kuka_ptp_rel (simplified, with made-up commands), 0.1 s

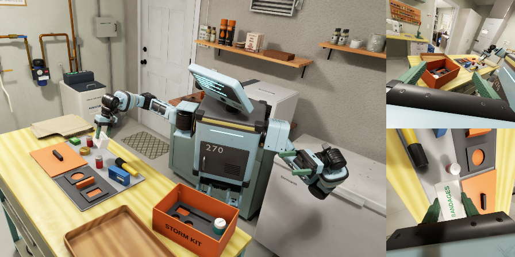R joints 103 123 -76 111 -91 90 -74, 197 -668 1134, 25 -15 -96, 84 -45 29, 48. L joints 26 51 31 128 -59 71 -18, 339 287 1305, 41 -91 -8, -91 -42 4, 110. Torso joints 504. Base. Camera 1329 104 1890, -87 -20 -45, -27 96 9

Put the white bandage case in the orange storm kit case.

R: PTP_REL {A1 0.49, A2 -0.40, A3 -0.67, A4 3.97, A5 -1.69, A6 -2.39, A7 3.54}
R: GRIP(39.7)
L: PTP_REL {A1 -0.10, A2 -0.06, A3 -0.04, A4 -0.02, A5 -0.05, A6 0.03, A7 -0.06}
